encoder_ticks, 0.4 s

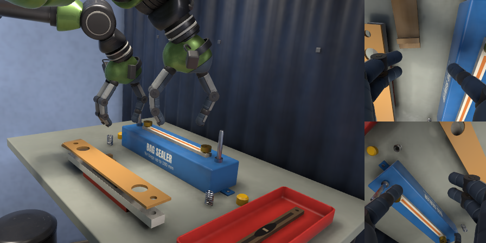R joints -19 -4 99 -30 -72 -125, 469 -134 166, -3 2 -100, -85 52 4, 61, tips 0 -40 145, 12 39 147, -12 38 147. L joints -23 -3 89 -17 -51 -152, 469 80 111, -4 1 -100, 100 -3 -4, 61, tips 0 40 146, 12 -39 146, -12 -39 146. Torso joints 835. Base. Camera 83 -554 313, 66 71 -26, 74 -67 7
1826,2003,3173,1706,1234,623,61,0,-40,145,12,39,147,-12,38,147,1784,2012,3060,1855,1465,317,61,0,40,146,12,-39,146,-12,-39,146,835,0,0,2048

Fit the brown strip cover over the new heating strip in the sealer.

1833,1826,3222,1849,1486,331,62,0,-40,145,12,40,146,-12,39,147,1657,1899,3138,1757,1447,502,62,0,40,146,12,-39,146,-12,-40,146,835,0,0,2048
